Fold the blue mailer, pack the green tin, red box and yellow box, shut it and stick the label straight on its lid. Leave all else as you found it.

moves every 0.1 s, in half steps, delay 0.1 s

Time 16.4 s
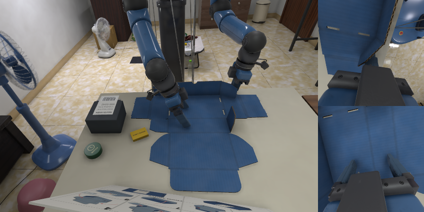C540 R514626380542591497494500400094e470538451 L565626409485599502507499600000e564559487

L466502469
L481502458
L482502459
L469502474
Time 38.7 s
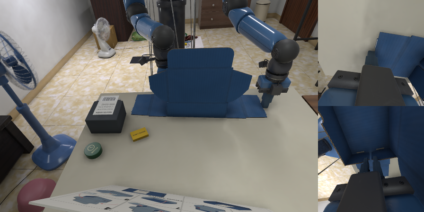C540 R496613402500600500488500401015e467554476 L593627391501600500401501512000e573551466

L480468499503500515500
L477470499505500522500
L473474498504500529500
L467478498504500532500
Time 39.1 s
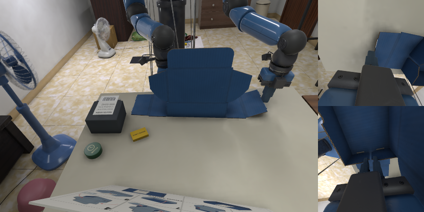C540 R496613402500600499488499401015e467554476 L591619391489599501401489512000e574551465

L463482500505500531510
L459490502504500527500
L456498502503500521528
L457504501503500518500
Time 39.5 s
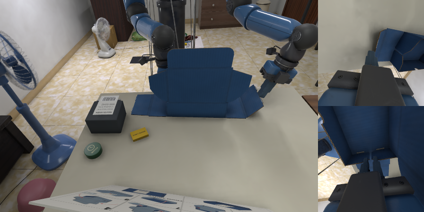C540 R496613402500600499488499401015e467554476 L584615392469595503406469511000e576550464

L464500499504500517540
L469496500503500518500
L469492500502500523528
L466492500502500525500
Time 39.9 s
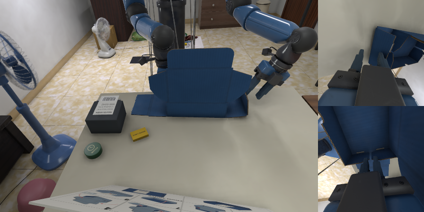C540 R495613402500600499489499401016e467554476 L576614393457590505411456511053e576550464

L460492500504500527512
L456496499505500528500
L456502499504500527500
L455504501504500527500
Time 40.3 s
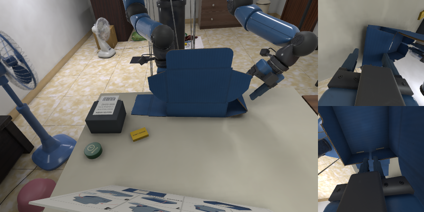C540 R496613402500600499488499401015e467554477 L568612394439579508422439509072e577549462

L452504501502500523493
L453504500495496503500
L456502497487490481487
L459498496484488473500
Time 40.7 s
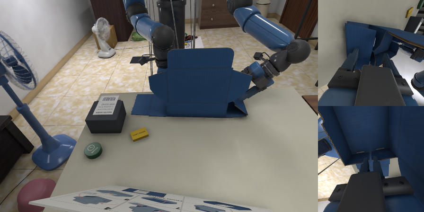C540 R496613402500600499488499401015e467554477 L558612395433575504426433509068e573552468

L467496496483488470493
L474496494482490472500
L477498493482492472495
L480504493481492470500
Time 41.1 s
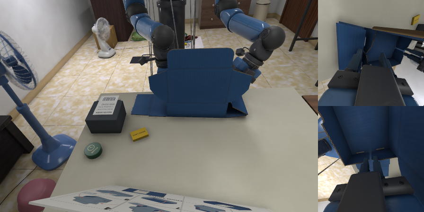C540 R496613402500600499489499401015e467554476 L552611395452587488412453511049e566558481

L484508491479492472497
L489514491478494473500
L496518489477494475497
L501522490475494476500
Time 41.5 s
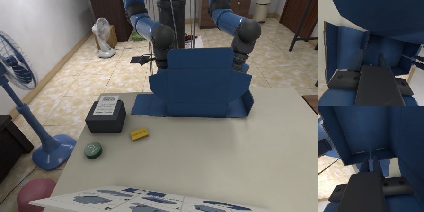C540 R496613402500600499489499401015e467554476 L549612394473592471404475512043e562560491

L501524490475496476494
L502524488476498482500
L505522491479498488491
L508522494488498492500
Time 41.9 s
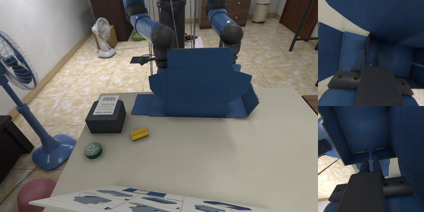C540 R496613402500600499489499401015e467554476 L549616392488587453401493512030e561561499

L510526498497500495491
L511530499502500494500
L512534502504500493500
hold
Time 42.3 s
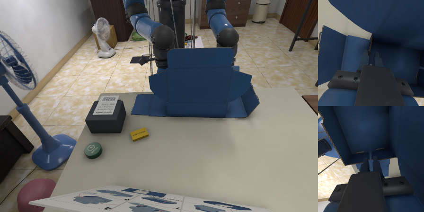C540 R495613402500600499489499401014e467554476 L550618390492585448401499512018e561561500

L506526508
hold
hold
L520480498510498501482
L532438490516498500500
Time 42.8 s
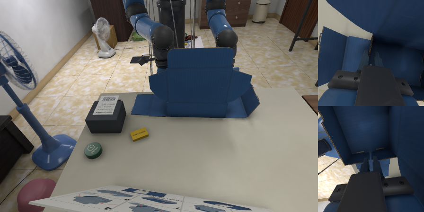C540 R495613402500600499489499401015e467554476 L551618391494586449401500512018e561561499

L533404476513500500500
L532402475513500500500
L532402475513500498500
L532402475513500498500
